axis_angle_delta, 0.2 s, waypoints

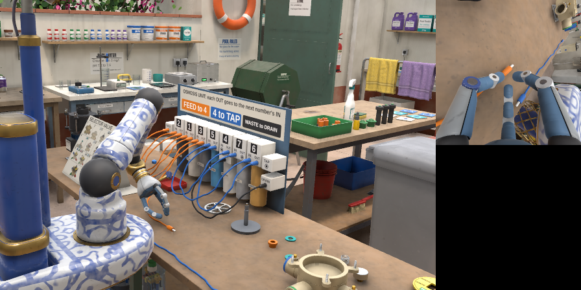R 379 173 55, 12 -76 -64, -81 -44 38, 18, tips 0 -17 147, 15 8 146, -15 9 147. Base. Camera -477 -1169 741, 61 75 -26, 78 -62 4

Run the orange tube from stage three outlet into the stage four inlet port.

position: 0.0 -0.2 -0.4; rotation: 0.69 0.23 0.69 0.1; index: 0.0 0.0 0.0; middle: 0.0 0.0 0.0
base: 0.0 0.0 0.0
